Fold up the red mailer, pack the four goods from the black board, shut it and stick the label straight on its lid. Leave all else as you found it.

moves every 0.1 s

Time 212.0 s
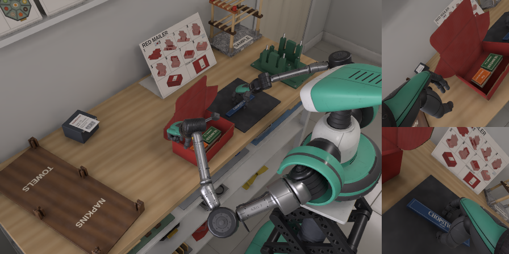C546 R566823612500600500427500568040t515518624i524573625m506573625r490540566l479539560e667752599 L497779508500600501554500416028t515475624i524432625m507432625r490460566l479461560e530769414

Ri500496500m500496500
Ri500496500m500496500
Rt500505500i500496500m500496500
Ri500496500m500496500
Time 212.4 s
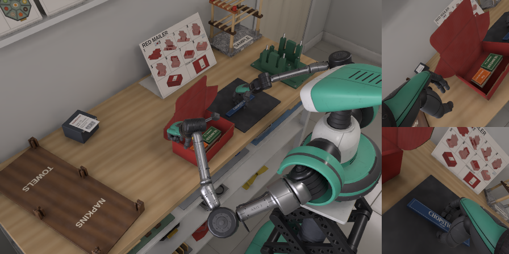C546 R566823612500600500427500568035t515519624i524568625m506568625r490540566l479539560e667752599 L497779508500600501554500416028t515475624i524431625m507432625r490460566l479461560e530769414

Ri500496500m500496500
Rt500506500i500496500m500496500
Rt500506500i500496500m500496500
Rt500507500i500496500m500495500
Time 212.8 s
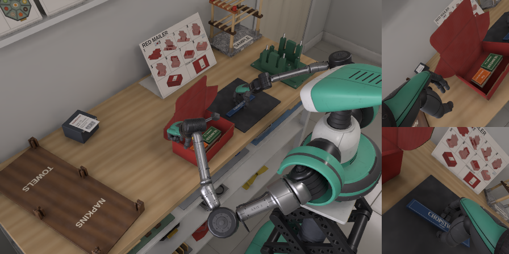C546 R566823612500600499427500568029t515519625i524564625m506563625r490540566l479539560e667752599 L497779508500600501554501416028t515475624i524431625m507432625r490460566l479461560e530769414

Rt500508499i500496500m500495500
Rt500509499i500495500m500495500
Ri500495500m500495500
Rt500506499i500495500m500498500
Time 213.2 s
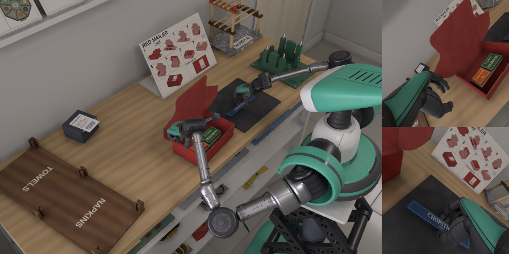C546 R566823612500600499427500568024t515520625i524559626m506558626r490540566l479539560e667752599 L497779508500600501554501416028t515475624i524432625m507432625r490460566l479461560e530769414

Rt501507499i500499499
Rt501515497i499497498m500496498r500500498l500500498
Rt502522495i498494497m499493496r500500497
R500501501t502525494i498492497m499492496l501500497
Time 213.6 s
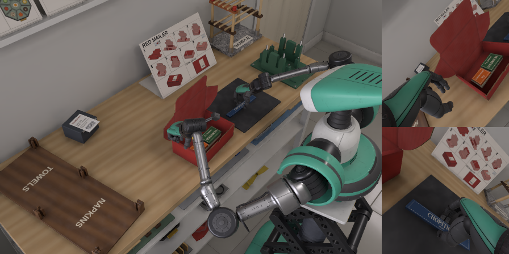C546 R566823612500600499427500568022t515521624i523558625m506558625r490540564l479539558e667752599 L497779508500600501554501416028t515475624i524432625m507432625r490460566l479461560e530769414

R500492501t502523494r500500497l501501497
R499479500r500500497
R499461498500499500500t501521495i499491497m500491496l501500497
R500450494500498500500r500500497l500500498
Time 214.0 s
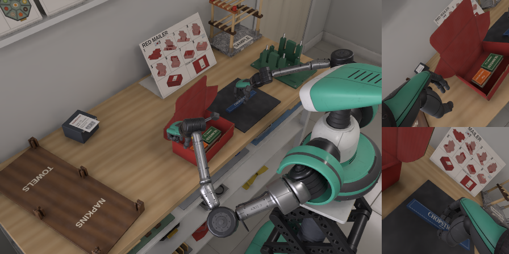C546 R565812612500600500426500568021t515523624i523559625m506558625r490540561l479539555e668750599 L497779508500600500554500416028t515475624i524432625m507432625r490460566l479461560e530769414

R499452481500497500500
R496463466500497500500r500501497l500500498
R491477455500497500500
R485488450500497499500r500501498l500501498e477497504
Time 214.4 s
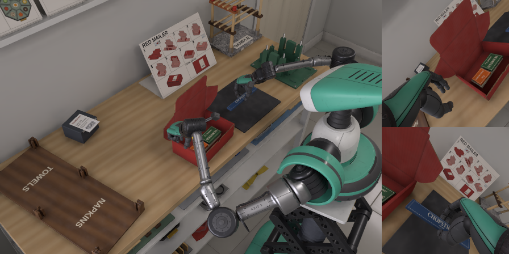C546 R563799597499600500423500564021t515523625i524559625m507558625r490541558l479540553e668748599 L497779508500600500554500416028t515475624i524431625m507432625r490460566l479461560e530768414

R478494450500497499500
R472497452500497500500
R468499453499497500500r499501499l500501499
R467501455
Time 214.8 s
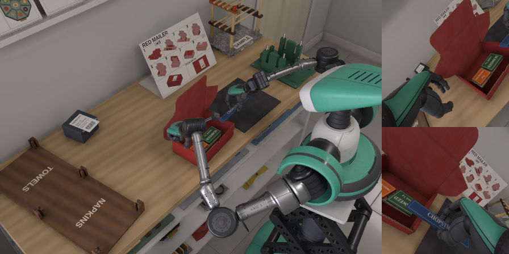C546 R551798577500600500421500561021t515523625i524559625m507558625r490541557l478541552e651749600 L497779508500600500554500416028t515475624i524431625m507432625r490460566l479461560e529769414

R465502456500498500500
R465503457r500502499e448503487
R464503457e448502483
R463504458e450503479
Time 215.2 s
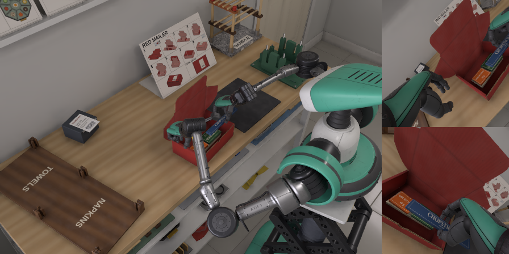C546 R536799559500600500420500560021t515523625i524559625m507558625r490543556l478541551e629751595 L497779508500600500554500416028t515475624i524431625m507432625r490460566l479461560e529769414

R463506459e452505475
R465505462e457504474
R479503476
R492501491
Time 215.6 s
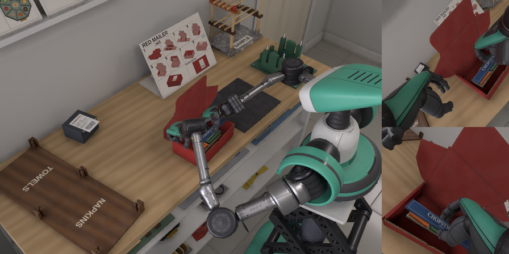C546 R524801547501600500420500560021t515523625i524559625m507558625r490543556l478541551e612752586 L497780508500600500554500416028t515475624i524432625m507432625r490460566l479461560e529769414

hold
hold
hold
hold
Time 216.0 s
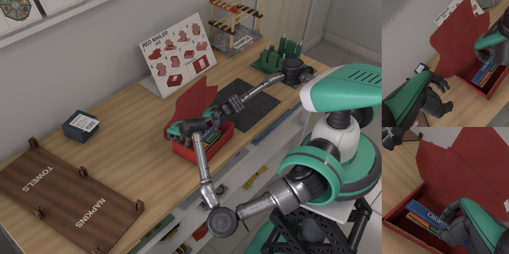C546 R525801547500600500420500560021t515523625i524559625m507558625r490543556l478541551e612752586 L497779508500600500554500416028t515475624i524431625m507432625r490460566l479461560e529769414

R497517503
R494532507
R491535510
R489527510
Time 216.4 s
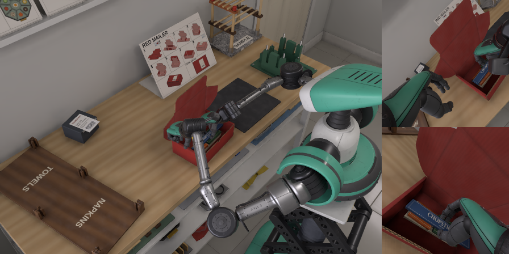C546 R521813550500600500420500560021t515523625i524559625m507558625r490543556l478541551e612757585 L497779508500600500554500416028t515475624i524431625m507432625r490460566l479461560e529769414

R492520506
R497515502t501516497i499493498m499493497
R500508500t500505499i500498499m500497499
Rt500499500i500501500m500501500
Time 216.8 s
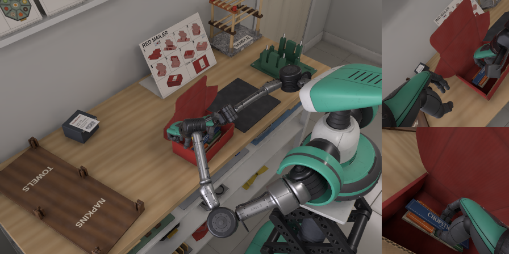C546 R520818551500600500420500560022t515522625i524559625m506559625r490543556l478541551e611760583 L497779508500600500554500416028t515475624i524431625m507432625r490460566l479461560e529769414

Rt500499500i500502500
Rt500499500i500502500m500502500
Rt500498500i500503500m500502500
Rt500495499i500509500m500508499r500499501l500499501
Rt500493500i501516501m500514500r500499502l501498503
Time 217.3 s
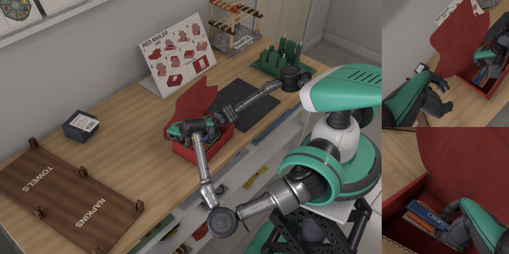C546 R520818551500600500420500560031t514518624i524564624m507564625r490543556l478541552e611760583 L497779508500600500554500416028t515475624i524431625m507432625r490460566l479461560e529769414

Rt500496500i500518500m500512500r500498506l501498505
Rt500501500i499515500r500499504l501499503
R501497500t501504500i499502500r500499507l500500502
R505484496i500497501r500499505l500500502e501490503
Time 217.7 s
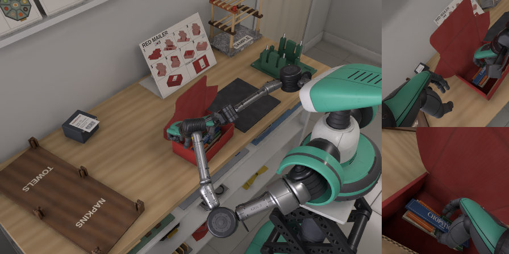C546 R520817551500600500420500560044t515517624i523578625m507574625r490541563l478539556e612760584 L497779508500600500554500416028t515475624i524431625m507432625r490460566l479461560e529769414

R510470492i500495501e502484505
R513462490t500501500i500497500e503483506
R513463490r500500501l501500502e502486505
R508476494
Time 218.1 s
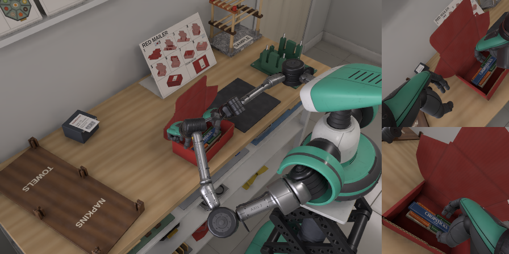C546 R525803547499600500420499560041t515519624i523574625m507574625r490540566l479539558e613754586 L497779508500600500554500416028t515475624i524431625m507432625r490460566l479461560e530769414

R503491498
Rl500500501
Rl500500501
R501496499t500503500i500497500m500497500 L501500501500501500500
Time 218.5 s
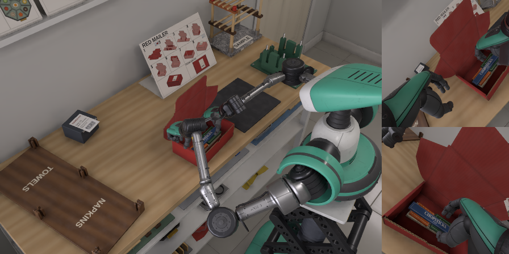C546 R526802547500600500420500560041t515519624i523574625m507574625r490540566l479539559e613753586 L497779508500600500554500416028t515475624i524431625m507432625r490460566l479461560e529769414

R503479497t500505500i500495500m500495500 L503505503501508500500
R505461495t500505500 L506510506502515500500
R507451494501500501500t500501500i501500500m500499500e498478501 L507513507502519500500
R507450493t500507499i500497500m500497499r500500499l500500499e498476501 L507514508502520500500
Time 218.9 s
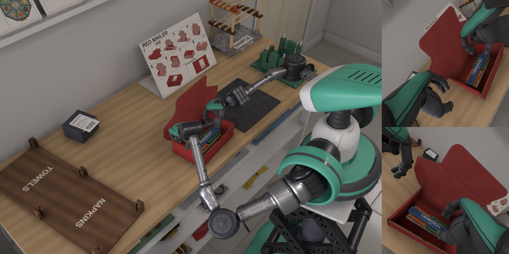C546 R528786545499600501420498560032t515523624i524570625m507570625r490540566l479539559e612747587 L499784511500600502534502406028t515475624i524431625m507432625r490460566l479461560e530770414

R507449494t500502500i500498500m500499500r500499500l501500500e497477499 L507514508503520500500
R505450495500500500500t500505499m500497499r500500499e496479497 L507514508503519500500
R502449498t500509498i499495499m500495499r500500497l500500498e496477496 L507513509503519500500
R499450500t500499500i500501500m500500501r500501500l500500501e496476495 L507514508503520500500
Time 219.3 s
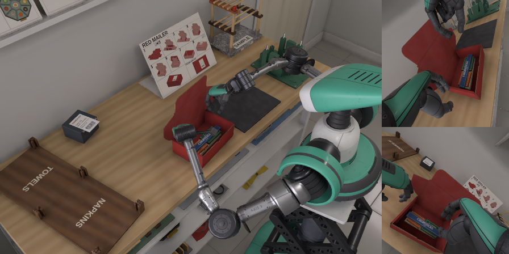C546 R529765543498600501420498560020t515531623i523566625m507566624r490540564l479539558e611738586 L502789515502600506506506400028t515475624i524431625m507432625r490460566l479461560e531773416

R493452506501500501500i500501500r500500501l500500501 L507514508503520500500
R486456512m500503501 L507513508503519500500
R476467520 L507514508502519500500
R468479527 L507514509502520500500
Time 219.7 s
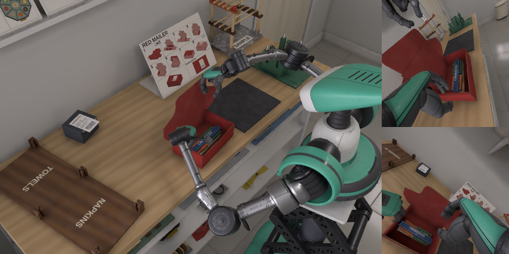C546 R522749549498600502420497560028t515526624i523568625m507568625r490540566l479539560e609730583 L505795518504600509478510403028t515475624i524431625m507432625r490460566l479461560e531776420

R463489532501500501500 L507513509502520500500
R464494533 L507513509503519500500
R470497527501500502500e492496491 L507514508503519500500
R478499519501500502500 L507514507502518500500
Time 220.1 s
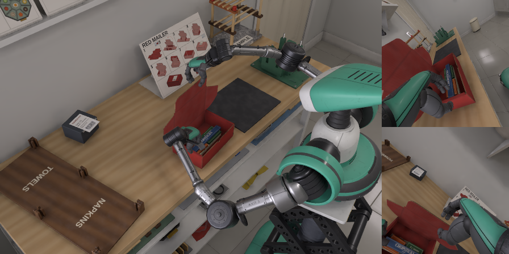C546 R508746561497600502420496560028t515526624i523568625m507569625r490540566l479539560e604728578 L508801522507599512452514414028t515475624i524431625m507432625r490460566l479461560e531778427

R489499510 L504518504501512500500
R496501504 L502524501
L501527500
R500500500 L500524500
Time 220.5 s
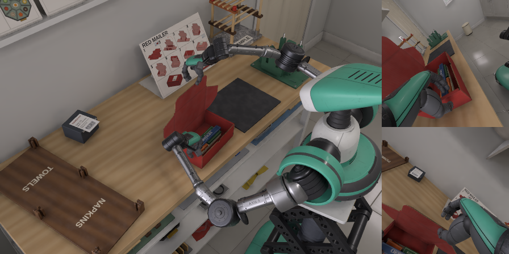C546 R506746563496600503420495560028t515526624i523568625m507569625r490540566l479539560e603728577 L509811522508599511446514417028t515475624i524431625m507432625r490460566l479461560e533781430

L500515500
L500506500
hold
Lt500497500i500503500m500503500
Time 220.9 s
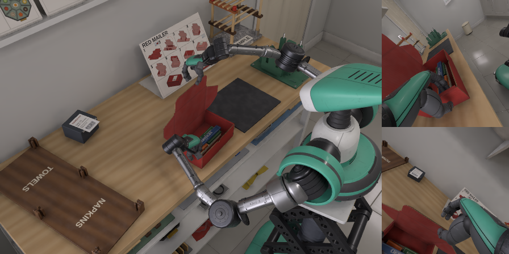C546 R506746563496600503420495560028t515526624i523568625m507569625r490540566l479539560e603728577 L509814522508599511446514417028t515475624i524432625m507432625r490460566l479461560e533782430

Lt500495500i500505500m500505500
hold
Lt500496500i500505500m500505500
Lt500496500i500505500m500505500
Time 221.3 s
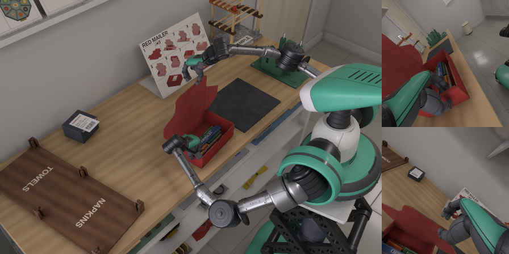C546 R506746563496600503420495560028t515526624i523568625m507569625r490540566l479539560e603728577 L509814522508599511446514417017t515469624i524437625m507438625r490460566l479461560e533782430

Lt500496500i500505500m500505500
Lt500496500i500505500m500505500
Lt500501500i500505500m500505500
Lt500501500i500505500m500505500
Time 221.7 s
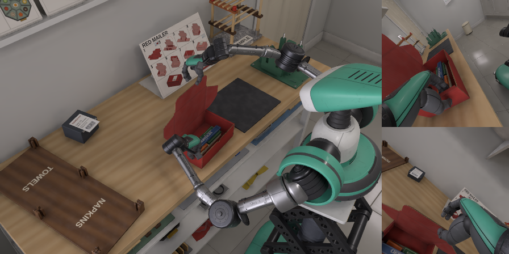C546 R506746563496600503420495560028t515526624i523568625m507569625r490540566l479539560e603728577 L509814522508599511446514417009t515468625i524443626m507443626r490460566l479461560e533782430

Li500506500m500501500
Lt500499500m500501500
Lt501486496i498505498m499506497r500500499l500500499
Lt503474490i497510494m499512493r500500497l500500497
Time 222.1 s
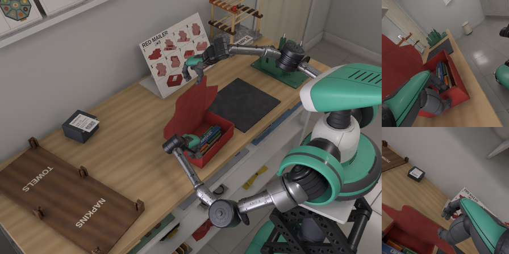C546 R506746563496600503420495560028t515526624i523568625m507569625r490540566l479539560e603728577 L509814523508599511446514417006t515467624i524447626m506445625r490460566l479461559e533782430

Lt504466485i496515492m498516491l501500497
Lt504469485r500500497
Lt504469486r500500497l501499498
Lm495516492l501500498
Lr500500497l500500498
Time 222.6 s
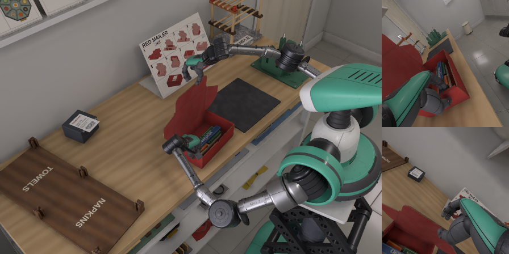C546 R506746563496600503420495560028t515526624i523568625m507569625r490540566l479539560e603728577 L509814522508599511446514417004t516465624i524447625m509446625r490460562l479460556e533782430

Lm495516491r500500497l500500498
hold
Lr500499497l500499498
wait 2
L500500500r500499499l500499499
L500501500
hold
L500502500m495517490r499499499l500499499
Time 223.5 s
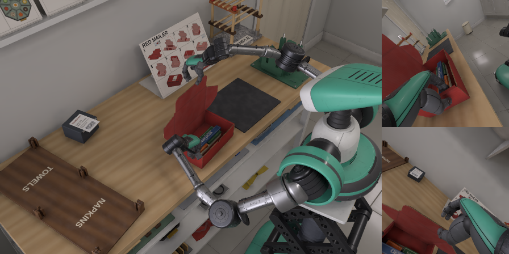C546 R506746563496600503420495560028t515526624i523568625m507569625r490540566l479539560e603728577 L509814522508599512446514417004t516465624i524447625m509446625r490458557l478459552e533782430

hold
hold
R499512501
R499525502501500501500 L500501500t504470486i497514494m497516491r500499500
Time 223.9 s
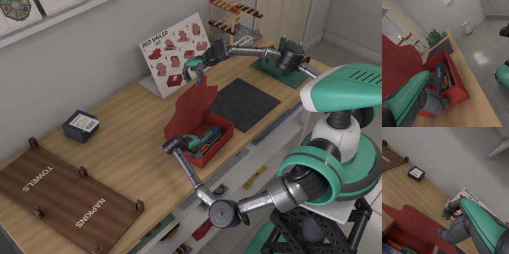C546 R506749563496600503420495560028t515526624i523568625m507569625r490540566l479539560e603729577 L509814522508599512446514417004t515465624i524447625m508446625r490458556l478458551e534782430

R499532502 L500501500500500500500
R499529501500499501500
R499518501 Lt504471487i496512494
hold
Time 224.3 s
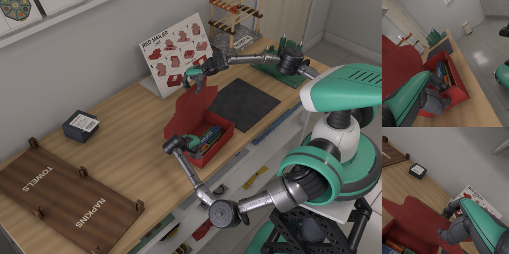C546 R506759564495600503420494559028t515526624i523568625m507569625r490540566l479539560e605735580 L509814522508599512445514417004t515465624i525447625m506445625r490457556l478458551e534782430

hold
R500500500t500502500i500498500m500497500
Rt500505500i500496500m500495500
Ri500496500m500495500
Rt500504500i500496500m500495500
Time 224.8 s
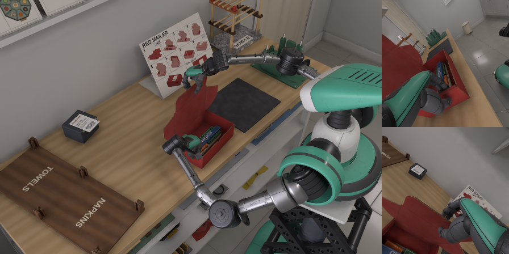C546 R506759564495600503420494559019t515530624i523564625m507564625r490540566l479539560e605735580 L509814522508599512445514417004t515465624i524447625m506445625r490457556l478458551e534782430

Rt500503500i500496500m500495500
Rt500503500i500496500m500495500
Rt500503500i500496500m500494500
Rt500503500i500496500m500494500
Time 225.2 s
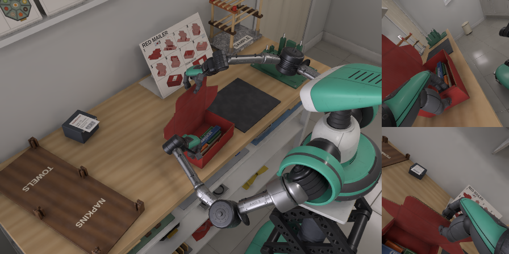C546 R506759564495600503420494559010t516533624i523560625m507557626r490540566l479539560e605735580 L509814522508599512445514417004t515465624i524447625m506445625r490457556l478458551e534782430

Rt499504500i500495500m500494500
Ri500495500m500494500
Rt500504500i500495500
Rt500504500i500495500
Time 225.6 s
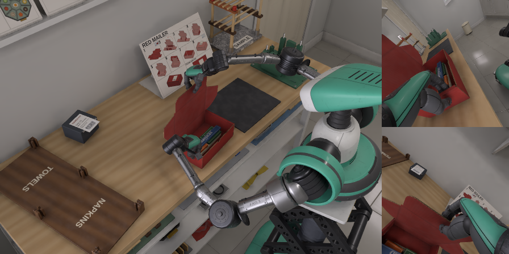C546 R506759564495600503420494559002t515536624i524554625m507552626r490540566l479539560e605735580 L509814522508599512445514417004t515465624i524447625m506445625r490457556l478458551e534782430

Rt501504499i500498499m499496498
Rt502515494i498494497m499491495r500500498l500500498
Rt503526488i497490494m498486491r500500497
Rt503529486i497488494m498484491l501500497
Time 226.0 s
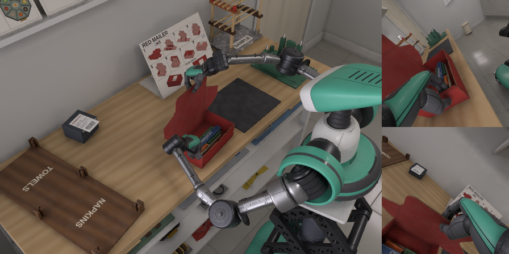C546 R506759564495600504420494559000t515539624i523552624m508551625r490540564l479539558e605735580 L509814522508599512445514417004t515465624i524447625m506445625r490457556l478458551e534782430

R500499500501500501500i498488495r500500497l501501497
R502499499504500505500m497484491r500500497
R505500497507500509500r500500497l500500498e511500510
R506501496509500512500r500500497l500500498
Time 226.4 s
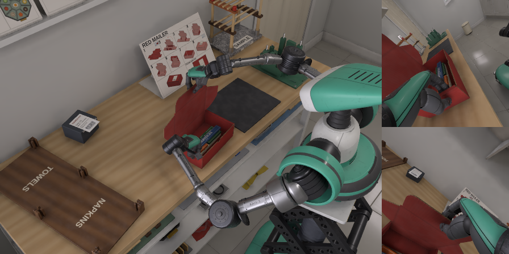C546 R507759563486598511421482558000t515539624i524551625m506551626r490540561l479540555e607735582 L509814522508599512445514417004t515465624i524447625m506445625r490457556l478458551e534782430

R506501496509500512500
R506502496509500512500r500501497l500501498
R505502496509500512500
R506503496509500512500
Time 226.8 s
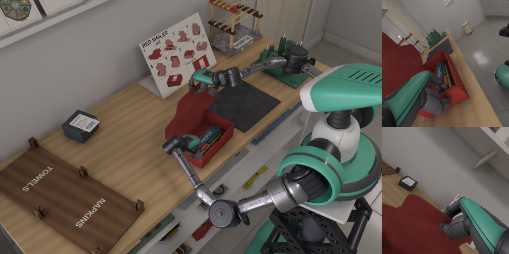C546 R508759562469592524426461555000t515540623i524552625m506551626r490541558l479541553e611737586 L509814522508599512445514417004t515465624i524447625m506445625r490457556l478458551e534782430

R506504496509500512500r499501498l500501498
R505505496509500512500
R504505496509500512500t503526488m498483489e505505504
R504506497509500512500i496487494r500502499e504505503
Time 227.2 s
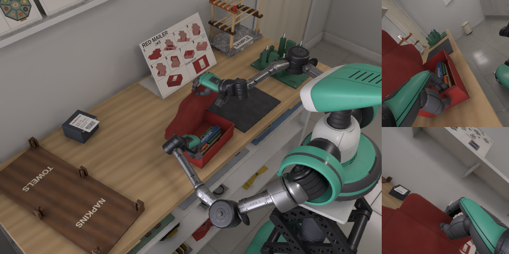C546 R510760561453581535435441548000t515540623i525552625m507552626r490542556l478541551e614740588 L509814522508599512445514417004t515465624i524447625m506445625r490457556l478458551e534782430

R504507497509500512500e503507502
R502509498509500512500e501509501
R501511499510500513500e500511500
R499514500510500513500e499513499
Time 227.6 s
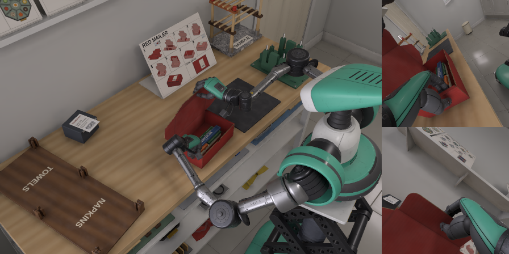C546 R511761560439565545448424539000t515540623i525553625m508552626r490543556l478541551e615742589 L509814522508599512445514417004t515465624i524447625m506445625r490457556l478458551e533782430

R498517501509500512500e498513498
R497520501509500511500e496514497
R497524501510500512500t502523489i495485493m497481488e495516496
R496527502510500512500t503524488i495486493m497482490
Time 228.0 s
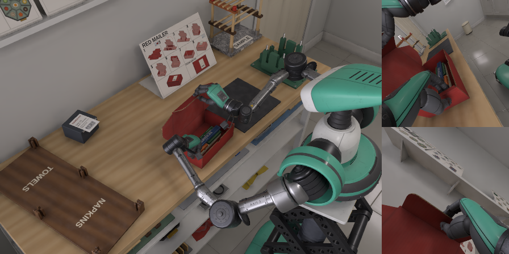C546 R511765560428546553464411527000t515542623i523554625m507553626r490543556l478541551e614747588 L509814522507599512446514417004t515465624i524447625m506445625r490457556l478458551e533782430

R496527502509500511500t502519491i497489495m498486493
R500523500504500504500t502507497i501496499m500495498
R505519496498500497500t501501500i502501501m501501501
R504516496494500491500t500501499i501502500m499501500
